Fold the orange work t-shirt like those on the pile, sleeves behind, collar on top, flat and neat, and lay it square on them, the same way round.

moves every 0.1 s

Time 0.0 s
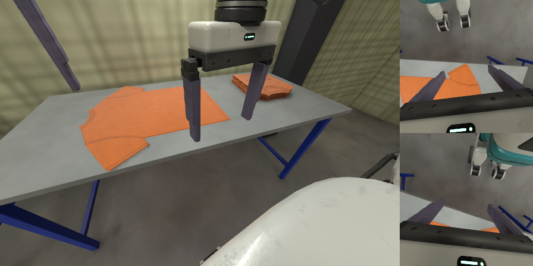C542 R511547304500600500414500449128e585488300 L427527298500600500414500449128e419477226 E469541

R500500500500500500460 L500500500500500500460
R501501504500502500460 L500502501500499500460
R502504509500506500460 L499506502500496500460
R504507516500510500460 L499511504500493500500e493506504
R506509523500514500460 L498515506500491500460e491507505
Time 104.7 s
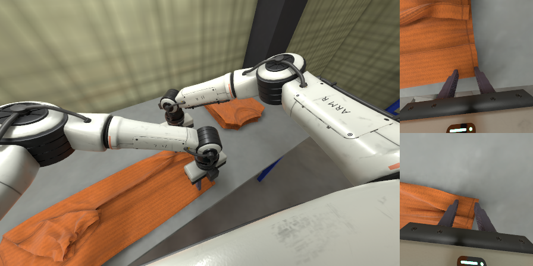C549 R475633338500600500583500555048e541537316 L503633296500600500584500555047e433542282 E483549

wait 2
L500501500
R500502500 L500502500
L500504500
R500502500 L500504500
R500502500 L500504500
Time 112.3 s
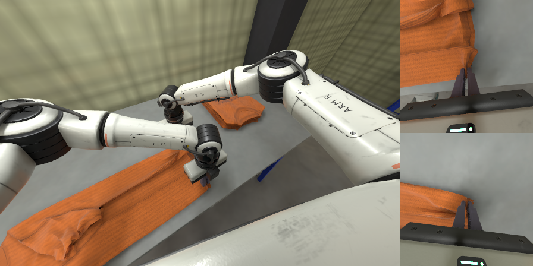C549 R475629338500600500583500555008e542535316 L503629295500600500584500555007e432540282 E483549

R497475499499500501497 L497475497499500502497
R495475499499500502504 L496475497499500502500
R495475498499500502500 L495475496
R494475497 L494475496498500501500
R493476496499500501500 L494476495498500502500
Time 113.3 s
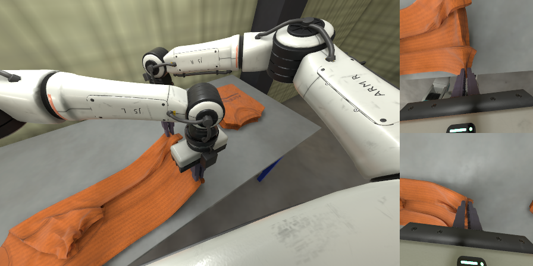C549 R467602334494600496583507555008e542523315 L495602290494600496583507555006e427525280 E483549

R488479492499500501500 L488478492
R487479492499500501500 L487479491499500502500
R486479491499500502500 L486479491
R486480490499500502500 L486480491498500502500
R486481490499500502500 L486481491
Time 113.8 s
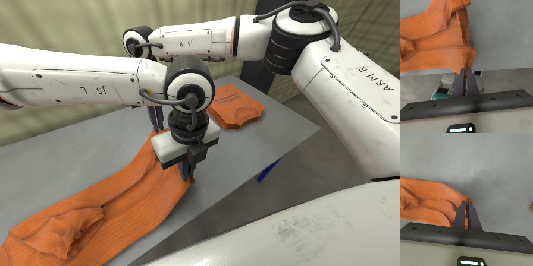C549 R460591329491599495583510555008e538518313 L488591285491599494583511554006e421518278 E483549

R485482491499500502500 L486482491499500502500
R485482491499500501500 L485483490499500502500
R485483490499500501500 L485484490
R484484489499500502500 L484484489499500501500
R484485489 L484485489498500502500
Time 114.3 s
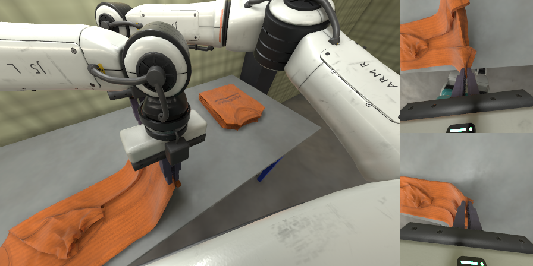C549 R452582324489599493583513555008e533515310 L480582280489599494583513554006e413513274 E483549

R483485489499500501500 L483485489
R482486488499500502500 L482486488
R481487488 L481486488499500502500
R481487487499500501500 L482487487
R481488487499500501500 L481488487
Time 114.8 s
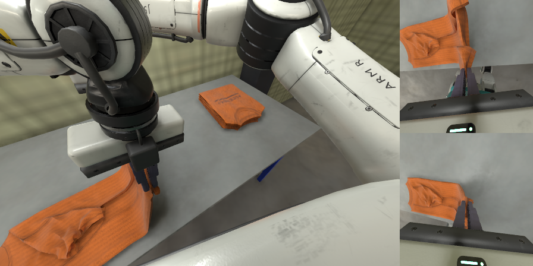C549 R442574318487599492582515554008e524512306 L471574274487599492583516554006e405509268 E483549

R481489488500500502500 L481489488499499501500
R484491490 L485491490
R489494493 L489494493499500502500
R495498496 L495497496
hold
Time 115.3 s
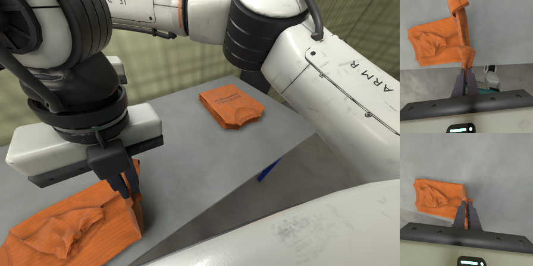C549 R435570313485599492582517554008e518511302 L463570269485598491582518554006e399507264 E483549

hold
R500500501499500500500
hold
hold
hold
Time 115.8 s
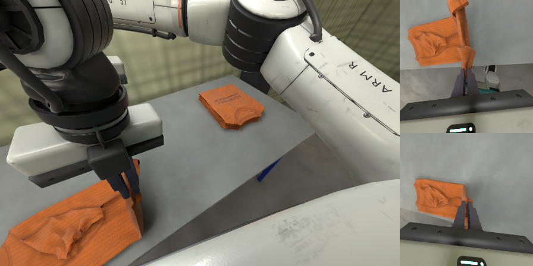C549 R435570313485598491582517554008e518511302 L463570269485598491582518554006e399507264 E483549

hold
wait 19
R501500501500500500504 B500500501
R502500501 B500500503
R502500501 L501500501 B500500504
R502500501500501500500 L502500501500501500500 B500500506
